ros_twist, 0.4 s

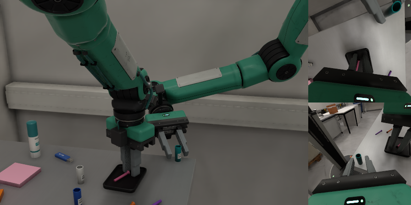R 430 -72 21, -57 71 -42, 78 62 -1, 34. L 506 38 16, 0 -2 -100, -94 33 -1, 17. Camera 185 693 438, 35 -87 -33, -93 -37 0

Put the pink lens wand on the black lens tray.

right_twist: {linear: {x: 0.026, y: -0.031, z: 0.057}, angular: {x: 0.00, y: 0.00, z: 0.00}}
right_gripper: {position: 0.034}
left_twist: {linear: {x: -0.001, y: 0.001, z: 0.070}, angular: {x: 0.00, y: 0.00, z: 0.00}}
left_gripper: {position: 0.017}
